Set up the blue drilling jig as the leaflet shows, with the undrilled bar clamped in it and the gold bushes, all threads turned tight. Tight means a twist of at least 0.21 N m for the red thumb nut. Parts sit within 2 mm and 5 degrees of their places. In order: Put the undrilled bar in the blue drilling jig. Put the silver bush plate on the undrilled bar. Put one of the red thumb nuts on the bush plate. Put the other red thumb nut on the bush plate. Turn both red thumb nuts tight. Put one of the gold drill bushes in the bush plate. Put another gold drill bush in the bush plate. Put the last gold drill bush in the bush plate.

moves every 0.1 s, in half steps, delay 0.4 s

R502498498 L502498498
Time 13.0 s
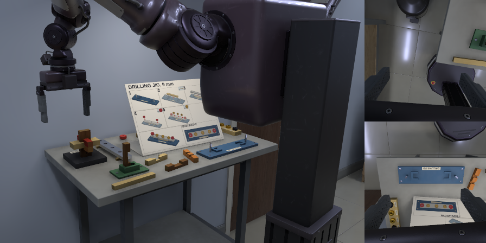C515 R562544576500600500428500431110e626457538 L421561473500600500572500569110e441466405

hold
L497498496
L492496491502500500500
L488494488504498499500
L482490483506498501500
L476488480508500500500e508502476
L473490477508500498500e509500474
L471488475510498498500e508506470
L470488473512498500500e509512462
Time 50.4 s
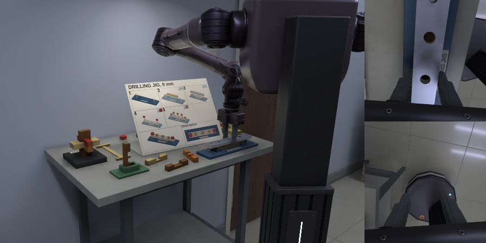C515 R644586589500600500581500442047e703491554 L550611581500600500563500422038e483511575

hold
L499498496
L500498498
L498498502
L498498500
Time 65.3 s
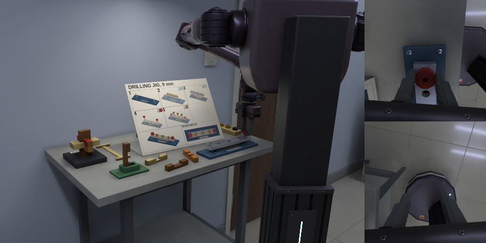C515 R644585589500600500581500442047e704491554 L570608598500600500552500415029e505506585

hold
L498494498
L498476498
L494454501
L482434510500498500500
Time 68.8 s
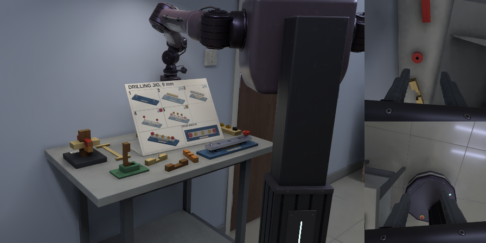C515 R644585589500600500581500442047e704491554 L484591644500600499562500422047e482494575

L500546500
L500520498
L501504496
hold
L499498496
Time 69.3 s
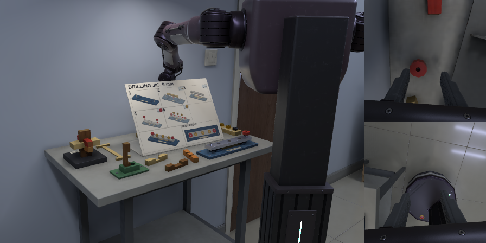C515 R644585589500600500581500442047e704491554 L481612645500600500563500422047e487507577

hold
L498500498500506500500
L496500499500514500500
L496502499500520500500
L496502499500524500500e515518505
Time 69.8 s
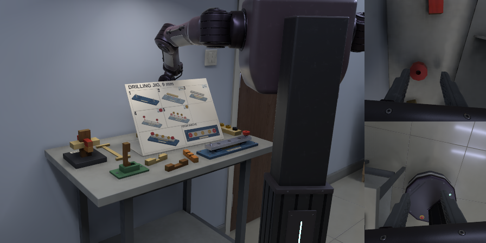C515 R644585589500600500581500442047e704491554 L481613644500600500563500422047e487508577

L496506499500522500500
L496510499500514500500
L498518498
L499524496500502500500
L499516496
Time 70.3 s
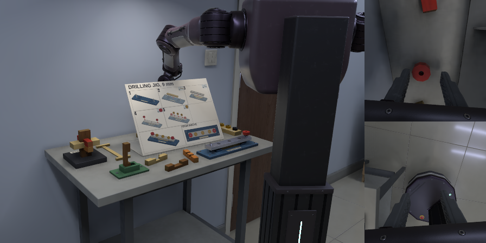C515 R644585589500600500581500442047e704491554 L480614645500600500548500412047e488510578

L499504496
hold
L501498496502500500460
L501498496502500500460
L499498494500500500460
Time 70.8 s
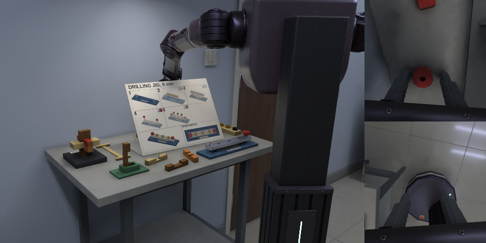C515 R644585589500600500581500442047e704491554 L479619646500600499545500411047e492514579

hold
L501498496
L501498496500500502462
hold
hold
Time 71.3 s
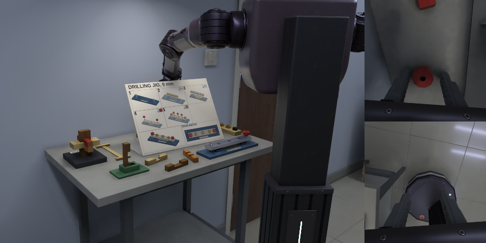C515 R644585589500600500581500442047e704491554 L479619646500600500545500411038e491514579

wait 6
L501496494
hold
L501498494
hold
hold
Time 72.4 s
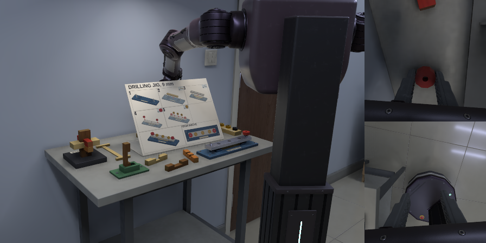C515 R644585589500600500581500442047e704491554 L479619645499600500545500411029e491513579

R495500497500492500500 L503476493500496498500
R491500496500484500500 L506454489500494498500
R485502495500476500500 L508432486500492500500
R480502494500470500500 L509418486500490500500
R480502494500466500500 L513406491500490500500
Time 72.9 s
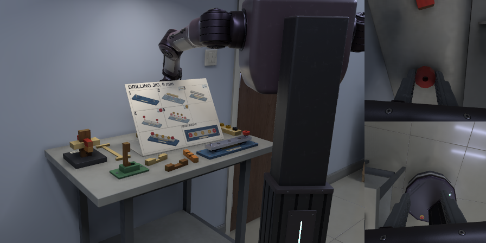C515 R644585589500600500583500444047e704491554 L480617645500600500546500411029e489512578

R481502496500464500500 L515400493
R481504496500462500500 L518396497498496500500e497446496
R478504494500462500500 L518394499498494500500e504444497
R478502494500464500500 L518394501
R480502494500464500500 L518394499500496498500e515446501
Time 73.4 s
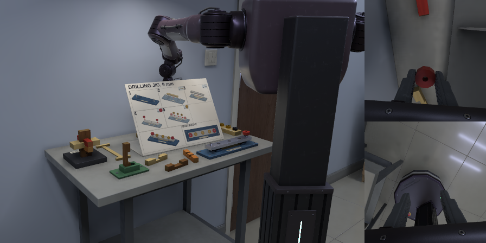C515 R639586588500600500595500470047e701491559 L483595643500600501552501415029e479498573

R480504494500464500500 L518394499500496498500e520440500
R478504494500464500500 L520394496500496500500e526434499
R478502494500464502500 L530398488500496500500e528432497
R480502494500464502500 L542406478500494500500e526430489
R480502494500464500500 L558426460500490500500e514440479
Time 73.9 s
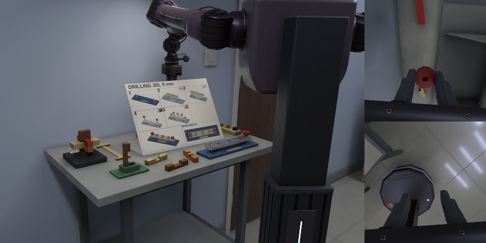C515 R633588587500600500600500505047e697490565 L487566644501600500556500417029e480481571

R478502494502464500500 L571448447498486500500e505454475
R478502494502464500500 L578476438498486500500e495472476
R478504494500464500500 L581500433500486500500e494478481
R479504496500464500500 L579524434500486498500e493492487
R479504496500464500500 L573542435500486498500
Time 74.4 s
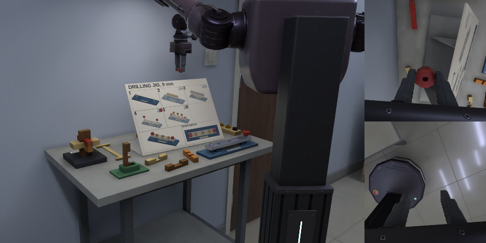C515 R627589586500600500592500539047e692488570 L501543637500600500562500422029e482464564

R479502496500464500500e476492521 L566558440500488498500
R479502496500464500500 L561566445500488498500
R479502496500464500500 L557572446500488498500
R478504494500464502500 L555576447500488500500
R478502494500462502500 L555576449500488500500
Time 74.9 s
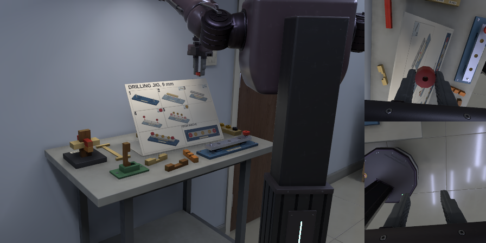C515 R621590585500600500573500568047e686487576 L521551620500600500572501431029e479463561

R480502494500462500500 L555576449500488498500
R480504494500464500500 L553576449500488498500
R478504494500464500500 L551576449500488500500
R478502494500464500500e472492516 L552574451500488500500
R478502494500464500500 L548568454500488500500
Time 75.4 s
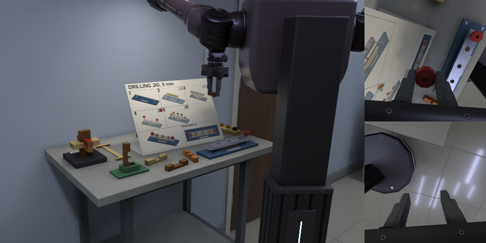C515 R616591584500600500545500589047e680487580 L537572606500600500580500440029e481473568

R478502494500464500500 L538552464502490500500
R479502496500464500500 L526532475e522518518
R478504494500464500500 L511516486500498498500
R478504494500464500500
R478502494500466500500
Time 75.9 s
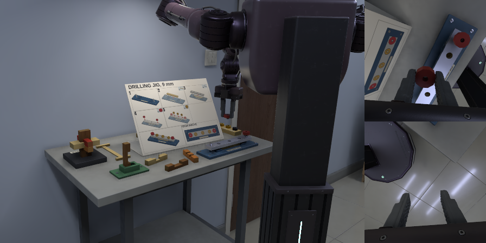C515 R610592583500600500512500599047e673485584 L550591594499600500586500449029e489484577

R481502496500468500500
R485502497500474500500
R491500496500484500500 L502498498
R495500497500492502500
hold
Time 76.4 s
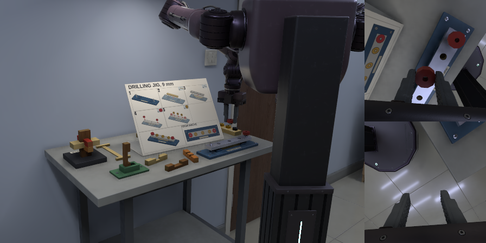C515 R604593582500600500478500598047e666485588 L552594593500600500586500450029e490485578

R500498498500500500500
R500498498
hold
hold
R502500498
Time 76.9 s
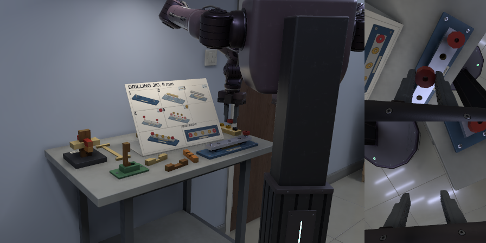C515 R603593582500600500470500595047e665485588 L552594593500600500586500450029e490485578

R504500499 L500500500
hold
hold
L500498498
hold
B500499501
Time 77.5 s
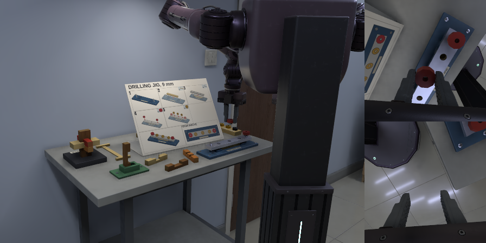C515 R603593582500600500470500596047e666485588 L552594593500600500586500450029e490485578

B500497507
B501494518
B502490529
B503485538
R502500500 B504482546
B505479555
B505477562
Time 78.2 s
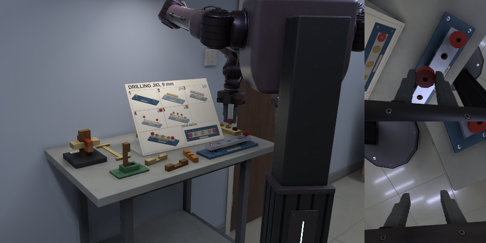C515 R602593583500600500467500594047e663485593 L550594592500600500588500453029e489485574

B505474568
B506473572
B507471576
B507471578
B507470579
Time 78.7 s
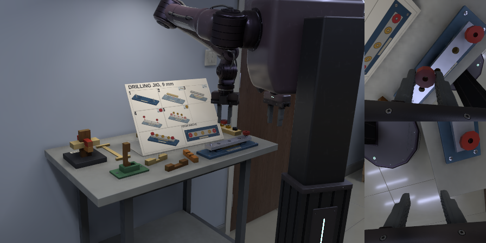C515 R595594589500600500449500586047e653485612 L543594588500600500596500472029e486485556

B507471578
B507472576
B506473573
B505474568
B505477562
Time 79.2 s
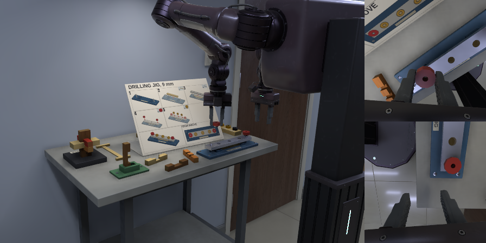C515 R584593595500600500426500567047e632485634 L534594578500600500600500501029e489485532

B505480555
B504483546
B503486537
B502489528
B501493518
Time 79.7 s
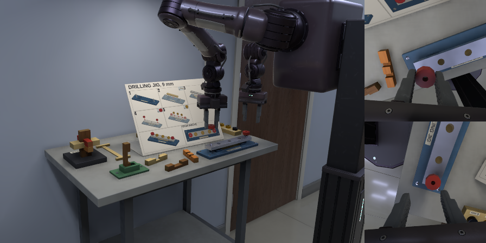C515 R572593597500600500411500545047e610485646 L529594568500600500596500527029e497485512

B500497508
hold
hold
hold
hold
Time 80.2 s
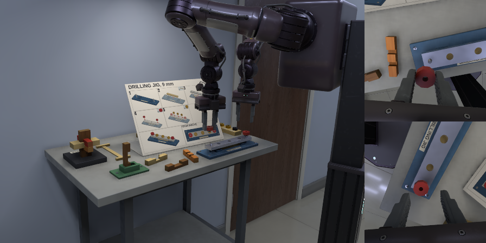C515 R567594597500600500406500535047e601485650 L527594563500600500593500537029e501485505

hold
R508516500500502500500 L507518503
R515534501500504500500 L511538506
R515546503 L513548506
R513550504500502502500 L509548506500500502500
